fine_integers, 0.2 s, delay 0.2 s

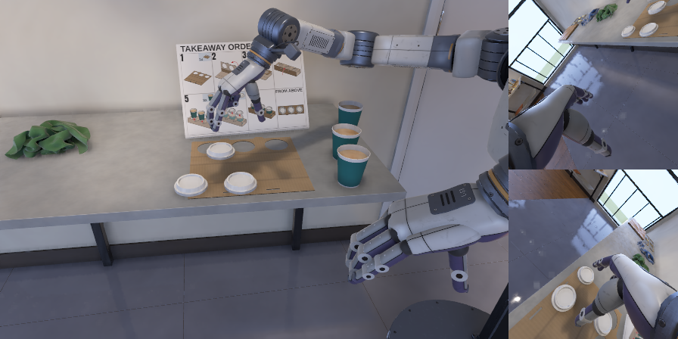R 662 -199 941, 0 0 -100, 92 38 0, 96, tips 15 -12 123, 23 106 124, 6 106 125, -10 40 66, -21 39 60. L 450 270 952, 1 0 -100, -95 31 -1, 96, tips 15 12 123, 21 -106 124, 4 -106 125, -13 -107 122, -28 -104 102. Base. Camera 640 563 1279, -2 -85 -52, -100 2 0
66233,-19885,94126,-17483,-26093,-48,9600,1508,-1227,12300,2327,10557,12428,616,10632,12533,-961,3986,6649,-2142,3943,5988,45048,26982,95184,-18375,25418,-43,9600,1511,1199,12309,2107,-10567,12423,400,-10621,12529,-1252,-10688,12155,-2813,-10439,10221,0,0,0

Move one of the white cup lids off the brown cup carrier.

66249,-19973,88718,-17431,-26127,-43,8806,1516,-451,12420,2321,9593,12492,613,9873,12530,-961,3985,6704,-2130,3950,5985,45044,26989,95186,-18376,25417,-43,9600,1511,1198,12309,2107,-10567,12423,400,-10621,12529,-1252,-10688,12155,-2813,-10439,10221,-2,24,2
